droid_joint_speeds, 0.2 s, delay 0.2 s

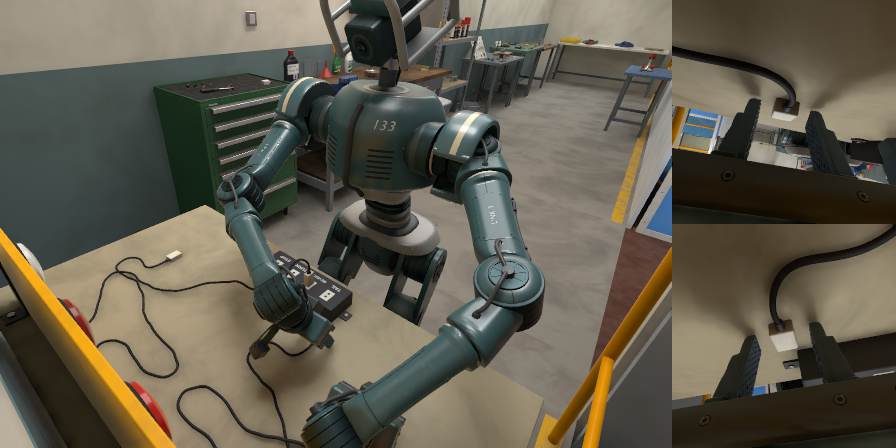R joints 67 -10 -83 55 -88 100 64, 366 105 20, -50 -3 -86, 4 -100 1, 48. L joints 75 36 -101 59 -67 111 30, 404 286 19, -76 -7 -65, 10 -100 -1, 45. Torso joints 408. Base. Camera 753 439 611, -67 -52 -53, -63 77 4

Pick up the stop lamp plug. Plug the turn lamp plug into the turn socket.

[0.00, 0.00, 0.00, -0.01, 0.00, 0.01, -0.01, 1.00, 0.00, 0.00, -0.02, 0.01, 0.03, -0.02, 0.02, 1.00, 0.000, 0.000, 0.000, 0.00]
